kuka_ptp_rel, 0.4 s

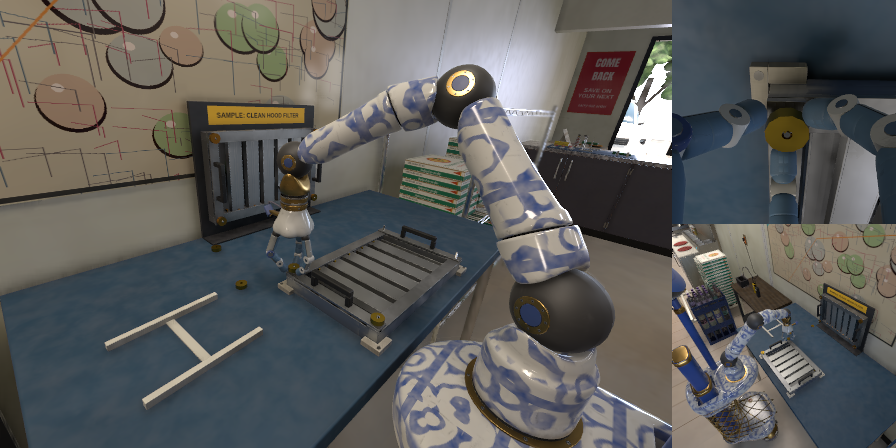R joints 26 38 43 95 -29 59 146, 547 39 922, 0 0 -100, -49 -87 0, 27, tips 0 -21 145, 18 11 146, -19 11 146. Torso joints 501. Base. Camera 73 455 1301, 59 -70 -39, -74 -66 7

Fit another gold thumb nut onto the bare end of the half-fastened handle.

PTP_REL {A1 5.81, A2 4.50, A3 10.03, A4 -0.05, A5 -8.17, A6 3.50, A7 -42.14}
GRIP(28.4)
SET_thumb({thumb_x 0.0, thumb_y -1.1, thumb_z 0.5})
SET_index({index_x 1.3, index_y 0.2, index_z 0.2})
